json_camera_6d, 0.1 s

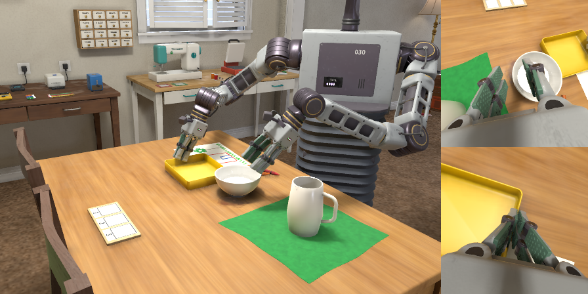R -147 31 1450, -42 90 7, -52 -31 80, 3. L 102 41 1158, -66 73 18, -42 -56 71, 42. Camera 571, 1 -94 -34
{"right": {"position": [-0.147, 0.031, 1.450], "rotation": [-0.745, -0.301, -0.596, -0.515, -0.308, 0.800], "gripper": 0.003}, "left": {"position": [0.102, 0.041, 1.158], "rotation": [-0.622, -0.395, -0.676, -0.422, -0.558, 0.714], "gripper": 0.042}}

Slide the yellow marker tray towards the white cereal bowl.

{"right": {"position": [-0.138, 0.035, 1.451], "rotation": [-0.743, -0.301, -0.597, -0.517, -0.308, 0.799], "gripper": 0.000}, "left": {"position": [0.102, 0.041, 1.158], "rotation": [-0.622, -0.395, -0.676, -0.423, -0.558, 0.714], "gripper": 0.042}}
